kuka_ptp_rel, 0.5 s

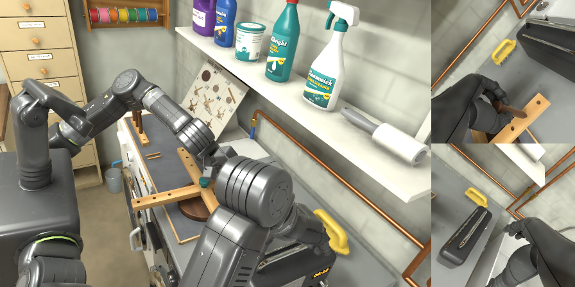R joints 150 68 -92 92 -84 101 -155, 438 -401 333, 0 0 -100, 100 0 0, 96, tips 15 -12 123, 21 106 124, 4 106 125, -13 107 122, -28 104 102. L joints 134 -1 -98 81 93 -74 69, 490 -139 190, -4 2 -100, -96 26 4, 8, tips 16 -37 125, 22 -61 122, 4 -60 120, -10 -40 66, -21 -39 60. Torso joints 183. Base. Camera 167 -611 762, 41 72 -57, 89 -44 8

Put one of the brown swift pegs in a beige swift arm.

L: PTP_REL {A1 -0.96, A2 0.02, A3 -0.67, A4 1.14, A5 -1.22, A6 0.83, A7 1.27}
L: GRIP(0.0)
